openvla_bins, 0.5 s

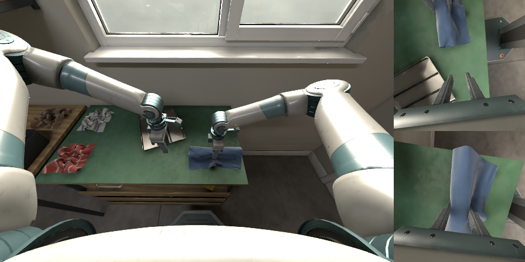R 99 122 748, 1 62 79, -2 79 -62, 49. L -151 77 646, 1 62 79, -1 79 -62, 39. Base. Head 0 52. Camera 690, 0 -61 -79

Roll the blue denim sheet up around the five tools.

128 122 121 128 128 128 80 128 128 128 128 128 128 77 128 128 128 128 128
